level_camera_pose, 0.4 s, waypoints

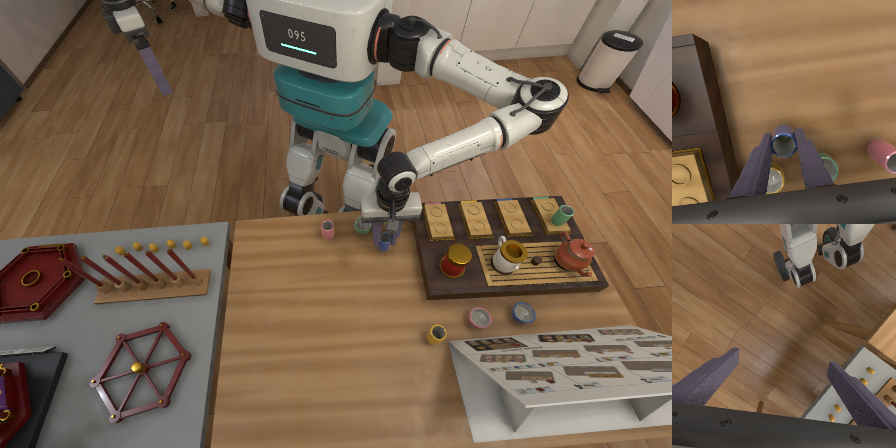R -475 483 790, 0 100 0, 52 0 -86, 128. L 102 739 437, 0 100 0, -100 0 -4, 32. Base. Camera 783, -3 83 55, 100 3 0
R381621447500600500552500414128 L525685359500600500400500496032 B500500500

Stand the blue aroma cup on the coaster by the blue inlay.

L532672360500600500400500496000
